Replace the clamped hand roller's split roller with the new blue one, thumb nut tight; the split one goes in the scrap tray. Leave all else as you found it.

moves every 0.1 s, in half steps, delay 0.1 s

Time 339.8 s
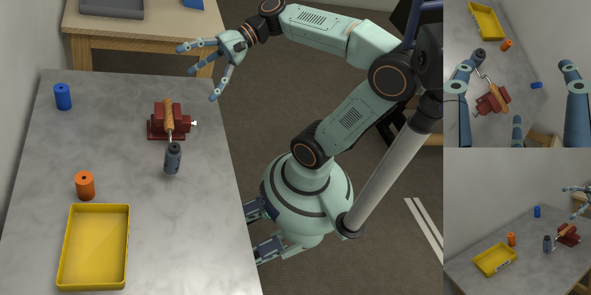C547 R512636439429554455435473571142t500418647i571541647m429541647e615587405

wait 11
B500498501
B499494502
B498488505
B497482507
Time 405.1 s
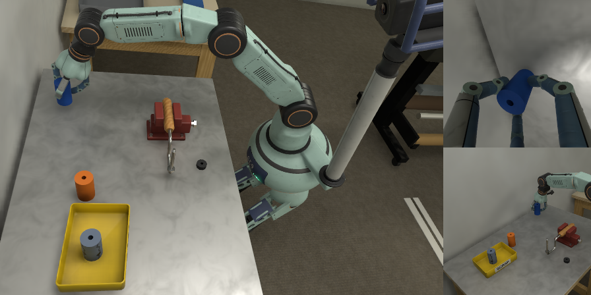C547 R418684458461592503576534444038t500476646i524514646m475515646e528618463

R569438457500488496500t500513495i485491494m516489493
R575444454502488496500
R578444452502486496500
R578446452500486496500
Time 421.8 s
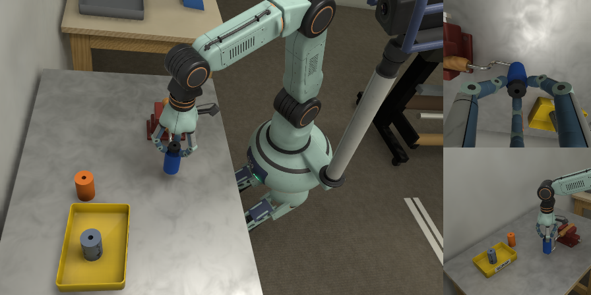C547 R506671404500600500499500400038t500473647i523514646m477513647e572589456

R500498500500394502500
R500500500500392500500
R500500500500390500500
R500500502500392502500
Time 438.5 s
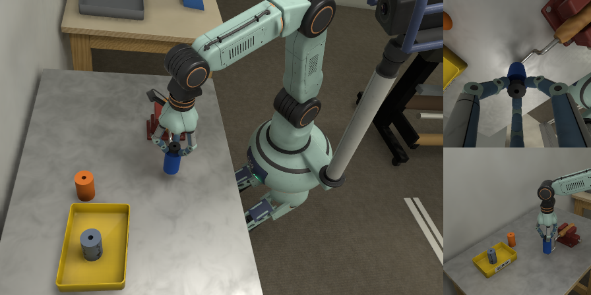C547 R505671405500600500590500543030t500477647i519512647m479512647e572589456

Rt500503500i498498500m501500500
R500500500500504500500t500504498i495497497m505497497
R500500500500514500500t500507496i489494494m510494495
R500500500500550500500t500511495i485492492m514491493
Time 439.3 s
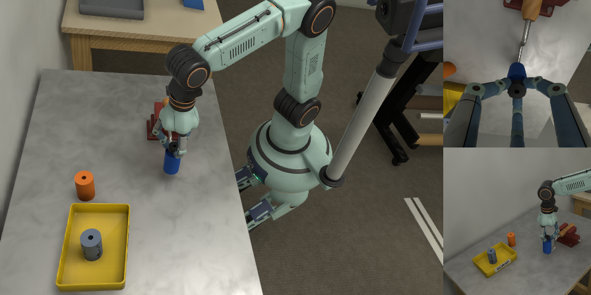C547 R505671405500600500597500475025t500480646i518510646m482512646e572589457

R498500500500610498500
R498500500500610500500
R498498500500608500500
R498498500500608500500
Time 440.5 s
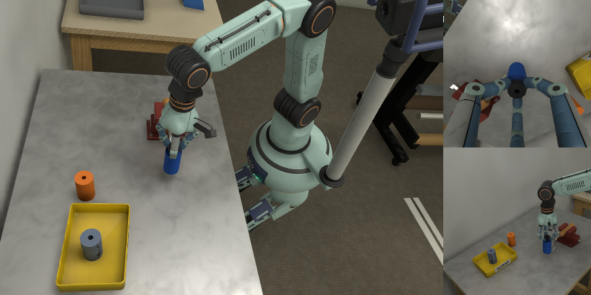C547 R506671404500600500408500461025t500480646i518510646m482511646e572589456

R498500504500608500500
R500500504500608500500
R500498504500610500500
R500498504500610500500
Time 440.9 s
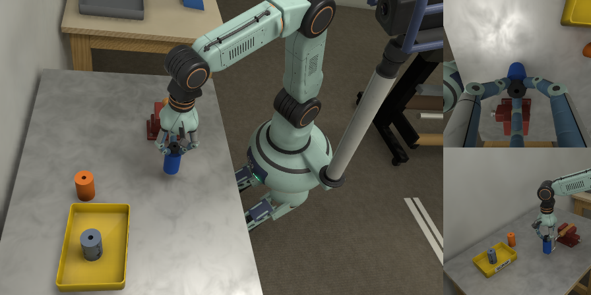C547 R505671404500600500409500542025t500479646i518510646m482510646e572589456

R500500502500608500500
R502500502500608498500i485496493m511492494
R502498502500608498500
R502498502500608500500
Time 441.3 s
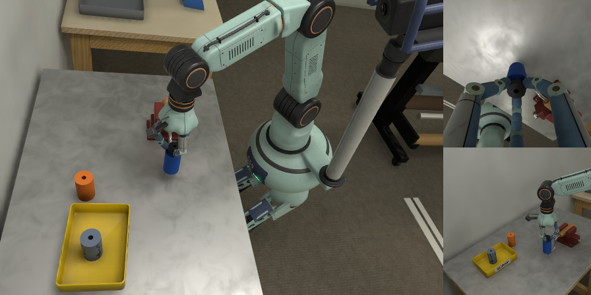C547 R505671404500600500470500595025t500479646i517510646m481510646e572589456

R502500502500608500500
R502500500500608500500
R502498500500602500500
R502498500500562500500i487494494
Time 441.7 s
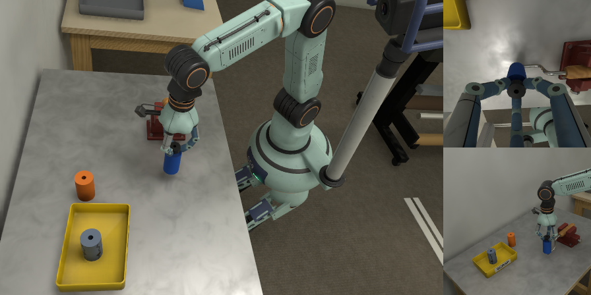C547 R505672405500600500549500587025t500479646i517511646m481510646e572589456

R500498500500522500500
hold
hold
hold
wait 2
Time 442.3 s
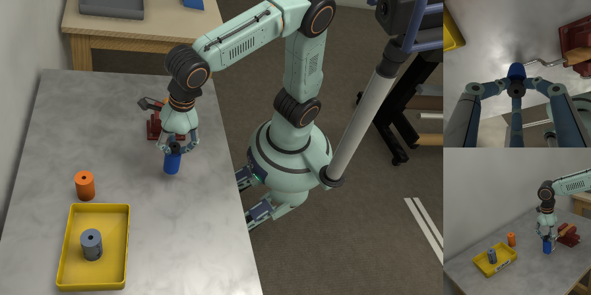C547 R505671405500600500564500576025t500480646i517511646m481510646e572589457

R500498498
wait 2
R500498498500498500500t500508497i490495495m509494496
R500498500500494500500t500503499i496498499m503498499
R502498500500490500500t500499500i501500500m499500500
R502498498500482500500t500497500i503501500m498501500
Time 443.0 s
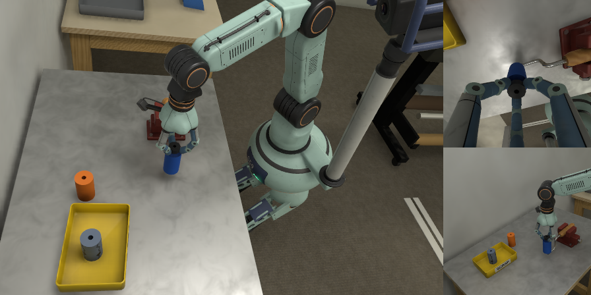C547 R505671405500600500562500578027t500479646i517511647m480510646e572589456

R500498498500448500500t500496500i504502500m497502500
R500500500500412500500
R500500502500394500500t500498500i503502500m499501500
R500500500500390500500t500498500i502501500m499501500
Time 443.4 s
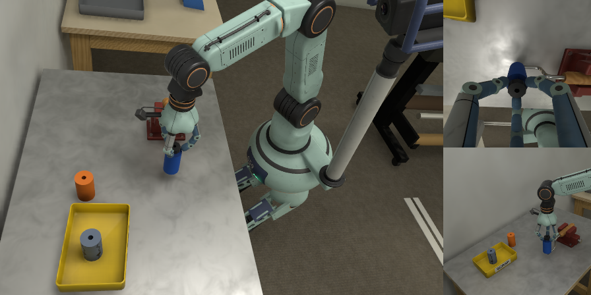C547 R505671404500600500518500598034t500475646i521513647m477512646e572589456

R500500500500392500500
R500500500500394500500i501500500
R500500500500392502500m500501500
R500500500500392502500
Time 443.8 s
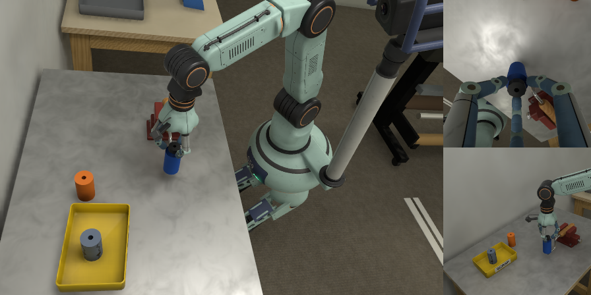C547 R505671405500600500440500580037t500473646i523514647m477513646e572589456

R500500500500394500500
R500500500500392500500
R500500500500392500500
R500500500500392500500
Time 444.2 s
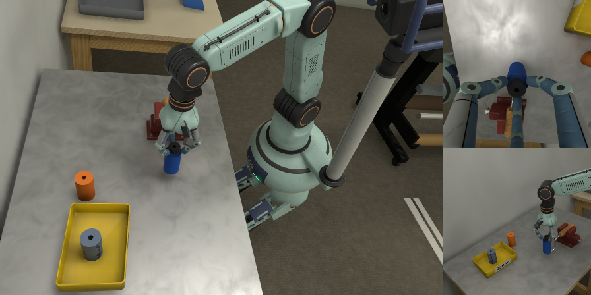C547 R505671405500600500400500510037t500473646i523514647m477513646e572589456

R500500500500392500500
R500500500500390502500
R500500500500394502500
R500500500502392500500
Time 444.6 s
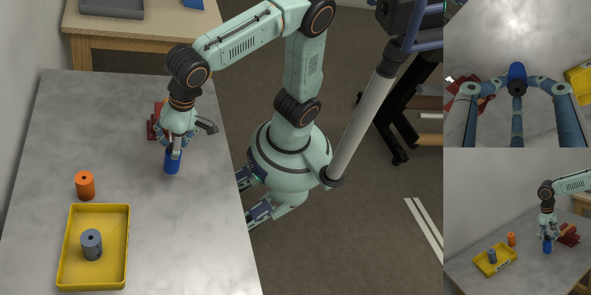C547 R505671405500600500425500433037t500473646i523514647m477513646e572589457

R500500500502390500500
R500500500500392500500
R500500500500392500500
R500500500500392502500
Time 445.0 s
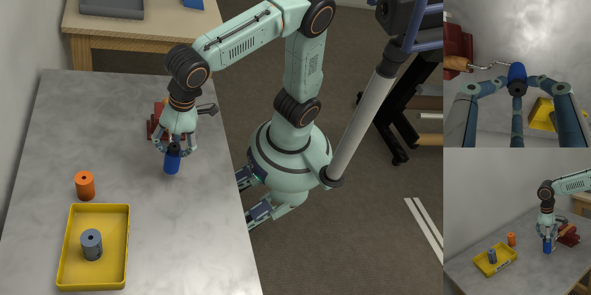C547 R505671405500600500498500400037t500473646i523514647m477513646e572589456

R500500500500392502500
R500500500500392500500
R500500500500392500500
R500500500500394500500
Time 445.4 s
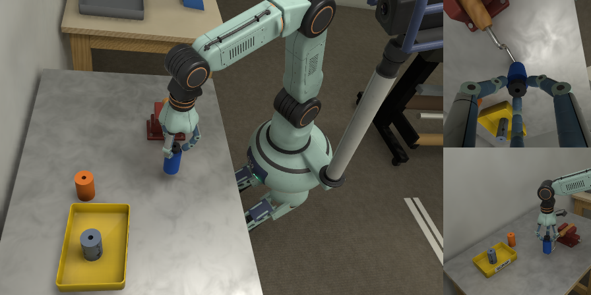C547 R505671405500600500573500432037t500473646i523514647m477513646e572589456

R500500500500394502500
R500500500500392502500
R500500500500392500500
R500500500500400500500
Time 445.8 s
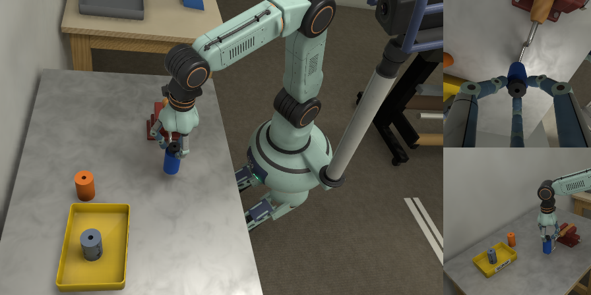C547 R505671405500600500600500507037t500473646i523514647m477513646e572589456

R500500500500438502500
R500500500500478502500
hold
hold
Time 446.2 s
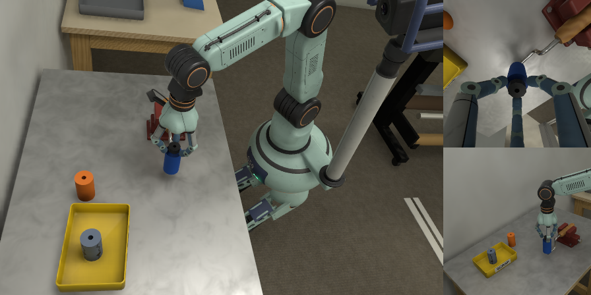C547 R505671405500600500590500544037t500473646i523514647m477513646e572589457

hold
hold
hold
R500502500
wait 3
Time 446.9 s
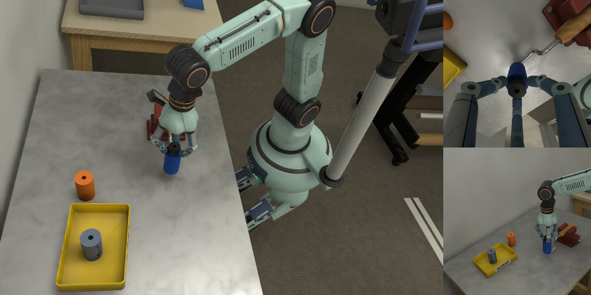C547 R505671405500600500590500544037t500473646i523514647m477513646e572589456

R500500500500502500500t500505500i496497500m504498500
R500500500500504500500
Rt500505500i496497500m504498500
R500500500500502500500t500505500i495497500m504497500
R500500500500504500500t500499500i495498500m499500500
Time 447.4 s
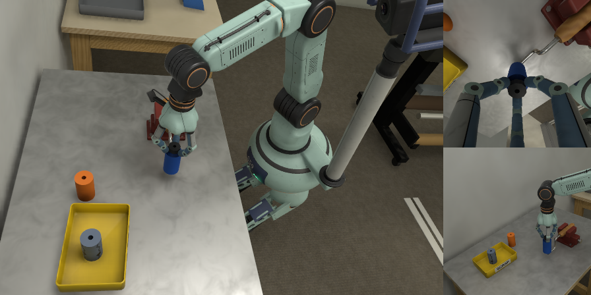C547 R505671404500600500591500542030t500478647i520511647m480512647e572589456

R500500502500514500500t500501499i498499499m502499499
R500500502500550498500t500506498i494497497m507496497
R500500500500588498500t500510496i491495495m511493495
R500500498500606500500i490496496m511492495
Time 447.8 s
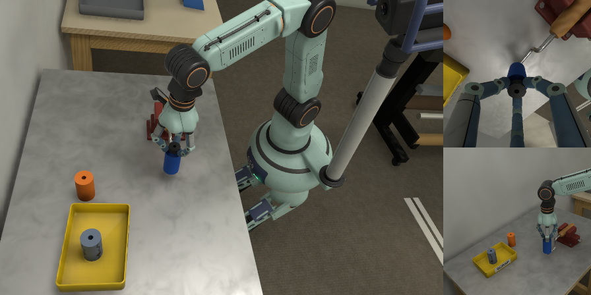C547 R505671405500600500597500525027t500478647i518509647m480512647e572589456

R500500498500610500500t500509496i488495494m511490494
R500500500500608500500t500509496i487495493m512489493
R500500500500608500500t500510496i486495493
R498500498500608498500m512489493
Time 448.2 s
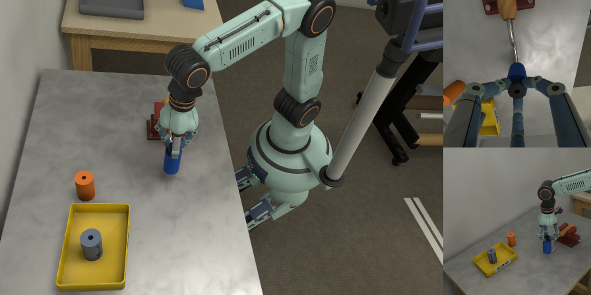C547 R505671405500600500584500446025t500480646i518508646m482512646e572589457

R498498500500608498500i486496494
R498500500500608500500m512489493
R498500500500608500500
R498498500500608500500
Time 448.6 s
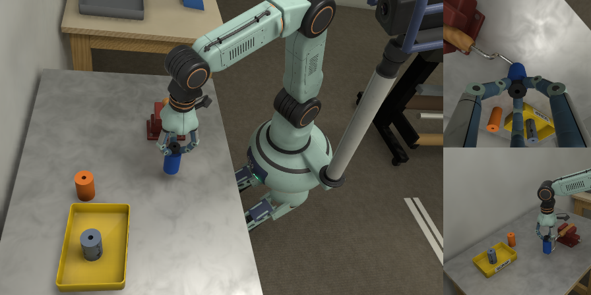C547 R506672405500600500518500402025t500480646i518509646m482512646e572589456

R496500500500610500500
R496500500498610500500i485496494m511488494
R496500502498608500500
R496500502500608500500
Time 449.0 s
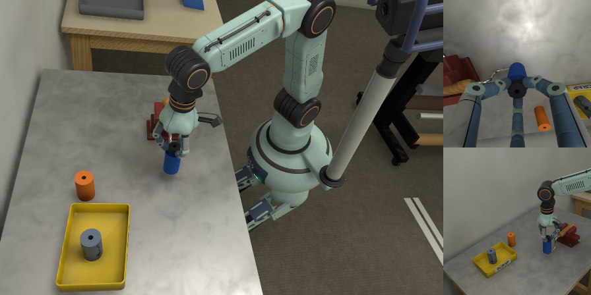C547 R506672404500600500439500421025t500480646i518508646m482512646e572589456

R498500502500610500500
R498500504500610500500i485497493m511488493
R498500504500608500500
R498500504500608500500
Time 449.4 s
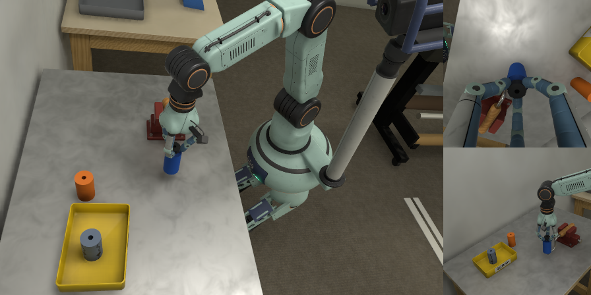C547 R506672404500600500400500492025t500480646i518508646m482511646e572589456

R498500504500608500500
R500500504500608498500
R500500504500608500500i486498494
R500500504500608500500
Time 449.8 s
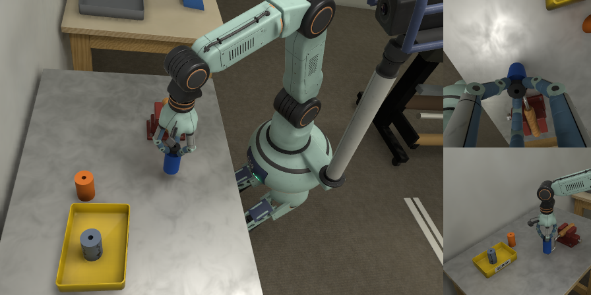C547 R505672404500600500426500568025t500480646i517509646m482511646e572589456

R502500504500608500500
R502500502500610500500
R502500502500610500500
R502500502500608498500
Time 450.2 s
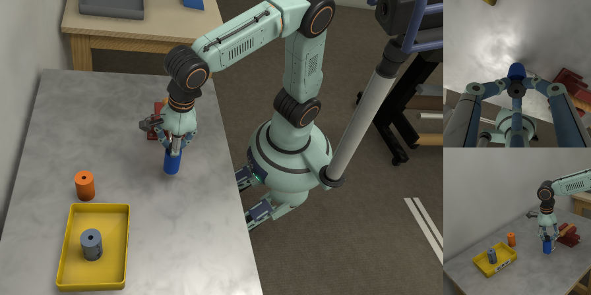C547 R505672404500600500501500600025t500480646i517509646m481511646e572589456

R502500502500600498500
R502500500500562500500
hold
hold
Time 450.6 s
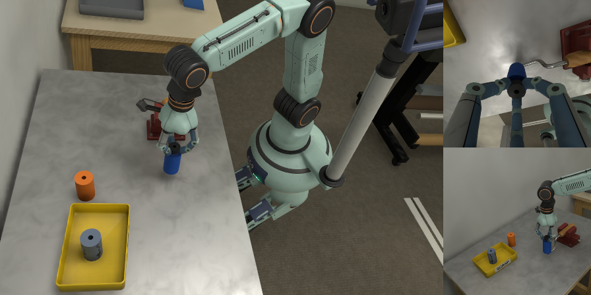C547 R505672405500600500563500577025t500480646i516509646m481511646e572589456

hold
Rt500505498i493499497m506494497
R502500500500494500500t500499500i499500500m501500500
R502500500500490500500t500498500i502501500m498501500
R502500500500480500500t500496500i504502500m497502500
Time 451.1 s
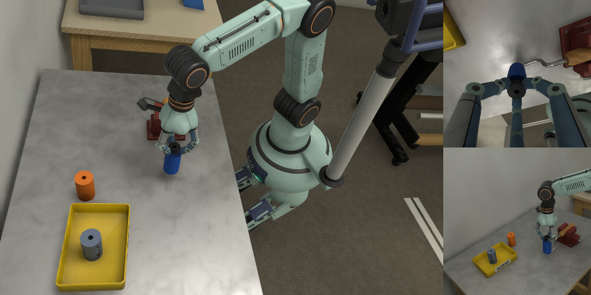C547 R505672405500600500563500577026t500479647i517509646m480511647e572589456

R502500498502446500500t500496500i504502500m496502500
R500500500502412500500i503502500m498502500
R500500500500396500500i503502500m499501500
R500500500500392500500t500499500
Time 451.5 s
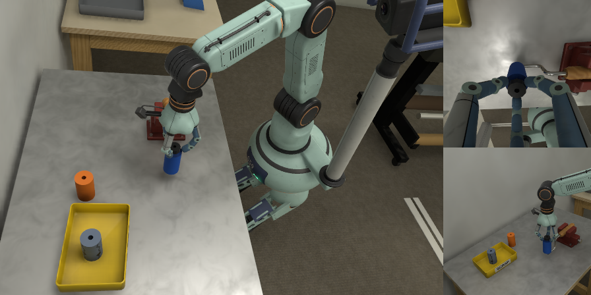C547 R505672405500600500529500596035t500474647i521511646m477513647e572589456

R500500500500392500500
R498500500500394500500
R498500502500392500500
R500500500500394500500i501501500
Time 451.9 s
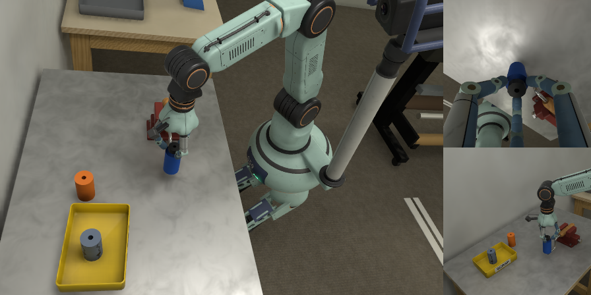C547 R505672405500600500449500586037t500473647i523513646m477513647e572589456

R500500500500394500500
R500500500500394500500
R500500500500392500500
R500500500500394500500
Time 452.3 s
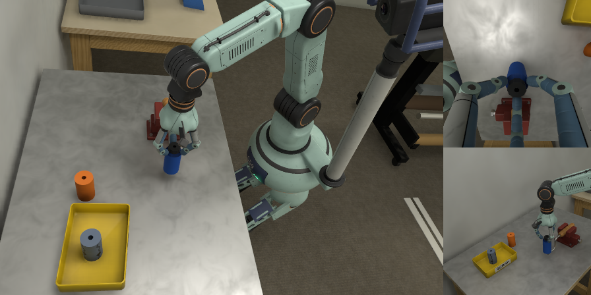C547 R505672405500600500402500522038t500473647i524514646m477513647e572589456

R500500500500394500500
R500500500500394500500
R500500500500392500500
R500500500500394500500
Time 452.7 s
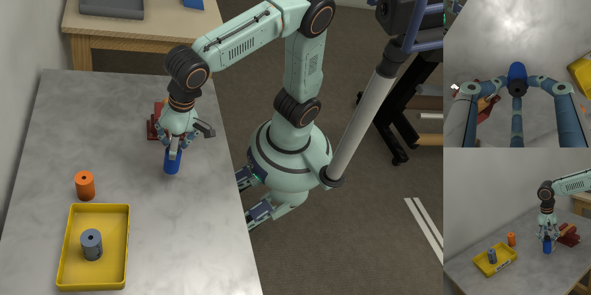C547 R505672405500600500417500444038t500473647i524514646m477513647e572589456

R500500500500394502500
R500500500500400502500
R500500500500438500500
R500500500
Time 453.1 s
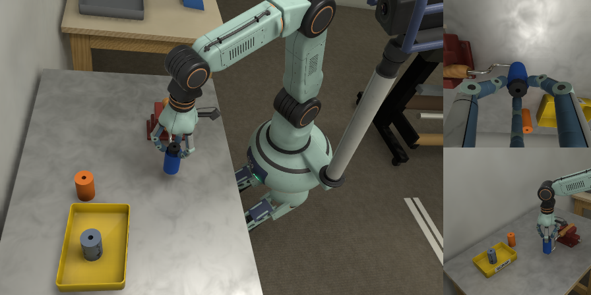C547 R505672405500600500483500401038t500473647i524514646m477513647e572589456

hold
R500500500500500500500
hold
R500500500
Rt500505500i496498500m504498500
R500500500500502500500
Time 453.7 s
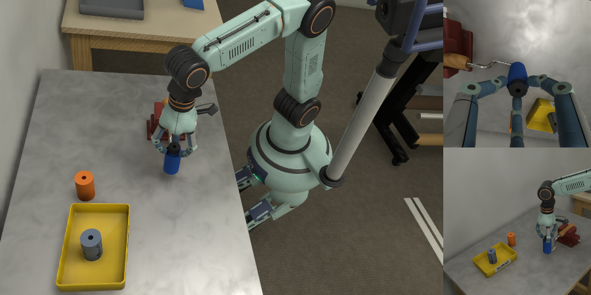C547 R505672405500600500492500400038t500473647i524514646m477513647e572589456

R500500500500504500500t500505500m504498500
Rt500505500i496498500m505497500
R500500500500502500500t500505500i501500500
R500500500500504500500t500501500i499500500m501500500
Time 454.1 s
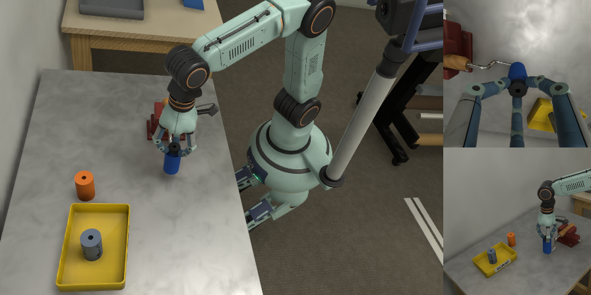C547 R505672405500600500490500400028t500479647i521512647m481511647e572589456

R500500500500514500500t500506497i492495497m508496496
R500500500500548500500t500510495i485492494m513492493
R500500500500582500500i487493494m511492493
R500500500500598500500t500510495i486493493m512491493
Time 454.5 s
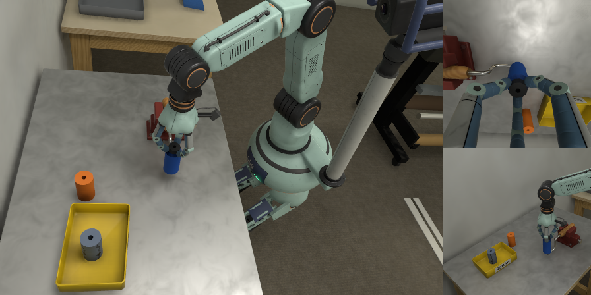C547 R505672405500600500465500406026t500480647i520511646m483511646e572589456

R500500500500602500500t500512494i484492492m514490492
R500500500500602498500t500513493i482492491m515489491
R500498500500602498500t500515493i481491490m517489490
R498498500500602500500
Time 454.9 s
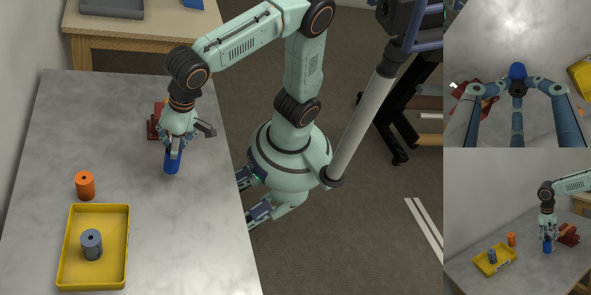C547 R506672405501600500409501458025t500480646i520511646m483510646e572589456

R498498500500600502500
R498498500500602500500
R498498502498600500500
R498498502500590500500
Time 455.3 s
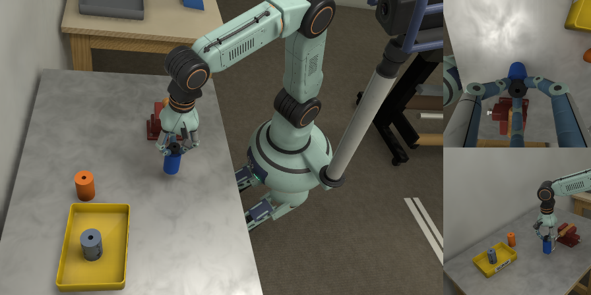C547 R506672405500600500406500534025t500480646i519510646m483510646e572589456

R498498502500580500500
R498498500500578500500
R498498500500578500500i481493491m516488491
R496498500500578500500i480494491m514486491
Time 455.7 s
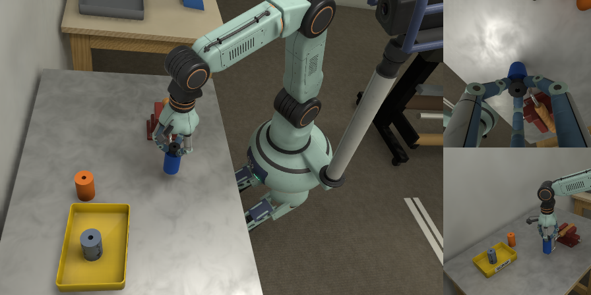C547 R506672405501600500443500582025t500480646i521508646m485512646e572589456

R496498502500578500500
R496498502500576502500i478497491m511482491
R496498502500578502500
R496498502500580500500i478500491m510479491
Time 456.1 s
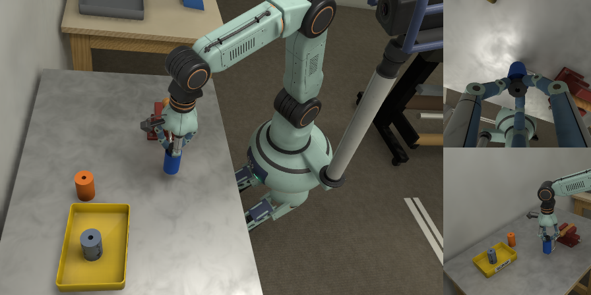C547 R506672404500600500497500600025t500480646i521506646m486513645e572589456

R496498504500578500500
R500500502500578500500i479504492
R500500502500574500500i480506493m512478490
R500500502500546500500i479510493m509475489
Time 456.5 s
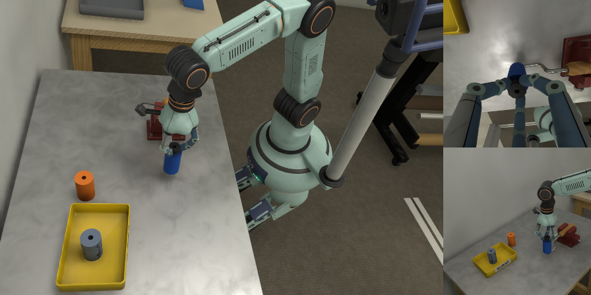C547 R505672404500600500553500585024t500480646i519501644m487516646e572589456

R502500502500518500500
hold
hold
R506498501502500500500t501512495i487507496m510480492
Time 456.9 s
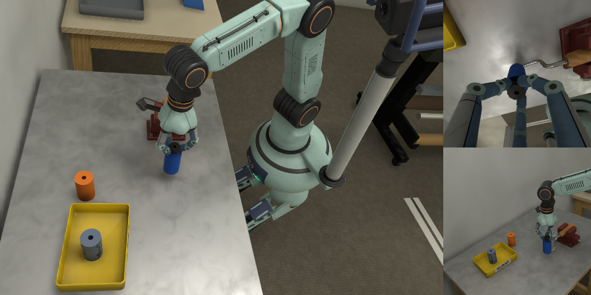C547 R505672405500600500564500577023t500481646i517500644m486518646e572589456

R506498501500496500500t500504498i496502499m504494498
R506500499500494500500t500499500i501501500m499501500
R506498501500494500500t500497500i502502500m497501500
R504498500500494500500t500496500i503504500m495502500
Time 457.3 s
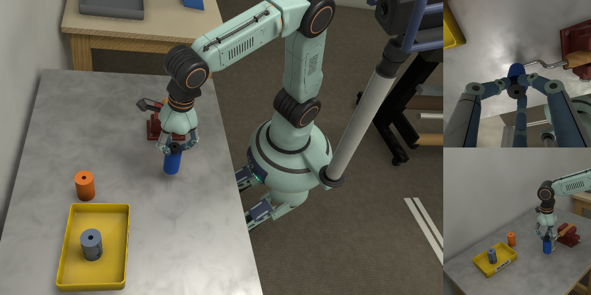C547 R505672405500600500561500579027t500478647i519499644m486519646e572589456

R502496500t500489499i510510501m487501500
R502484498t500489500i512512502m489499501
R502468500500502500500t500493500i507514502m492497501
R506452505495502506500t500499500i501508501
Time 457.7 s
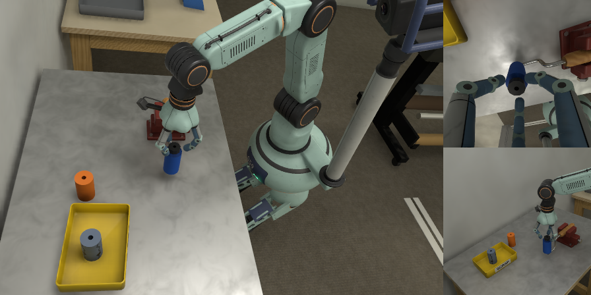C547 R505669405500600500560500580047t500467646i529509645m475519646e572589457

R511440509489496513500t500501500i498504501m498498500
R517446512486488519500
R519456514484480520500
R519464514485478523500
